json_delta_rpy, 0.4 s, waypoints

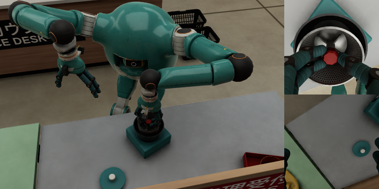R 492 -92 1031, 0 0 -100, 0 100 0, 126, tips 0 -75 146, 12 74 147, -12 74 147. L 439 159 852, 1 -1 -100, -3 -100 1, 15, tips 0 16 145, 12 -16 146, -12 -15 146. Base. Camera 1041 297 1696, -65 -18 -74, -26 96 0

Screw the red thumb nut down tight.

{"right": {"position": {"x": 0.3, "y": -0.1, "z": -0.5}}, "left": {"position": {"x": 0.2, "y": 1.2, "z": -0.2}, "rotation": {"roll": 0.2, "pitch": -0.2, "yaw": -50.8}, "grip": 0.00, "thumb": {"thumb_x": 0.0, "thumb_y": -15.3, "thumb_z": -7.0}, "index": {"index_x": 0.0, "index_y": 12.3, "index_z": -4.8}, "middle": {"middle_x": 0.0, "middle_y": 10.3, "middle_z": -3.8}}, "base": {"forward": 0.1, "left": -0.2, "turn_left": 0.0}}
